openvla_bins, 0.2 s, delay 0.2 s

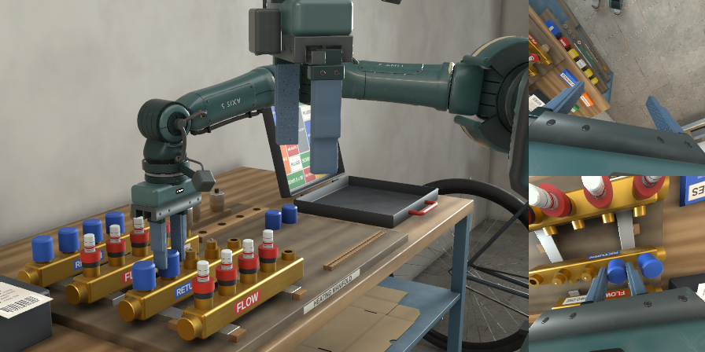R -145 123 1096, 1 97 23, -51 20 -84, 32. L 34 -28 617, 0 97 24, 21 23 -95, 110. Base. Camera 480, 0 -97 -24

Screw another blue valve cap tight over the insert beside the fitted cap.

128 128 128 128 210 146 57 128 128 128 128 128 128 255 128 128 128
